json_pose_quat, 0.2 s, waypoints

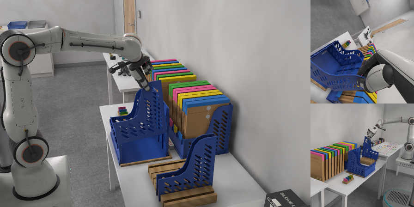R 573 266 434, 46 2 -89, 1 100 3, 0, tips 21 56 176, 34 75 178, 9 76 177, -15 60 80, -31 60 72. Base. Camera 229 -1006 958, 26 87 -42, 96 -29 0
{"arm": {"position": [0.573, 0.266, 0.434], "rotation": [0.235, 0.010, 0.972, 0.012], "gripper": 0.000, "thumb": [0.021, 0.056, 0.176], "index": [0.034, 0.075, 0.178], "middle": [0.009, 0.076, 0.177], "ring": [-0.015, 0.060, 0.080], "little": [-0.031, 0.060, 0.072]}, "base": [0.000, 0.000, 0.000]}

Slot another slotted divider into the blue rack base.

{"arm": {"position": [0.554, 0.315, 0.447], "rotation": [0.242, 0.007, 0.970, 0.017], "thumb": [0.023, 0.075, 0.169], "index": [0.032, 0.065, 0.175], "middle": [0.008, 0.068, 0.173], "ring": [-0.015, 0.061, 0.079]}}
